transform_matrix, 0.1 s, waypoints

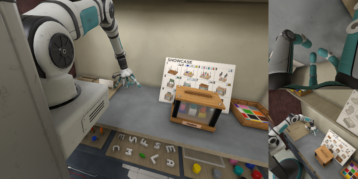R 732 -14 45, 4 -30 -95, 98 -19 10, 22, tips 0 -19 132, 114 -37 128, 11 15 133, -11 15 133, -113 -36 129. Base. Camera -142 -256 486, 87 20 -46, 25 -97 6
matrix: 0.206 0.978 0.035 0.732 0.935 -0.186 -0.303 -0.014 -0.289 0.095 -0.952 0.045; gripper: 0.022; thumb: 0.000 -0.019 0.132; index: 0.114 -0.037 0.128; middle: 0.011 0.015 0.133; ring: -0.011 0.015 0.133; little: -0.113 -0.036 0.129
base: 0.000 0.000 0.000

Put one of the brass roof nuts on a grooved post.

matrix: 0.202 0.979 0.031 0.679 0.934 -0.183 -0.307 -0.017 -0.295 0.091 -0.951 0.044; index: 0.114 -0.038 0.127; ring: -0.012 0.016 0.133
